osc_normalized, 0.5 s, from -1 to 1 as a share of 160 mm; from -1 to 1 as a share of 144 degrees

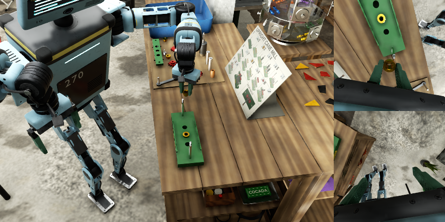R 408 -303 390, 0 0 -100, 0 -100 0, 110. L 448 263 187, 0 0 -100, -99 -17 0, 29. Base. Camera 999 -503 1012, -47 53 -71, 78 63 -4

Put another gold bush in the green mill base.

[0.000, 0.000, 0.000, 0.000, 0.000, 0.000, -1.00, 0.196, -0.302, -0.562, -0.001, -0.001, 0.023, 0.99, 0.000, 0.000, 0.000]
